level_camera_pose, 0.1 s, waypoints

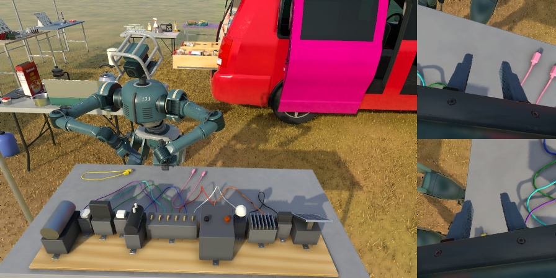R -353 784 1080, 62 76 18, 26 1 -97, 42. L -191 793 1033, -2 76 64, 100 0 3, 42. Base. Camera 894, 1 52 85, 100 -2 0
R412696520562576518526501403042 L452698508498576564600500503042 B500500500

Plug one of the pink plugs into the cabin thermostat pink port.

R417697527557577529544501410042 L451699516517576562596500473042
